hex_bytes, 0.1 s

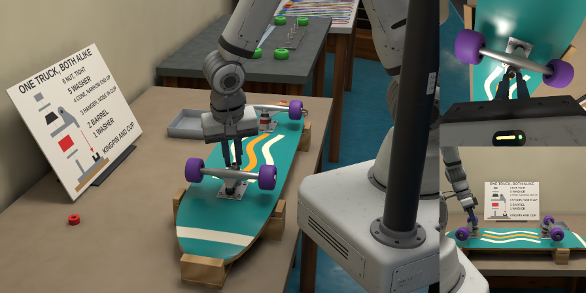R 14 528 1051, 7 97 25, -99 10 -12, 13. Base. Camera 1489, -1 43 90, 100 3 0

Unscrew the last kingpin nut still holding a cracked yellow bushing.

80680B7FE8117F5557EBD800800800
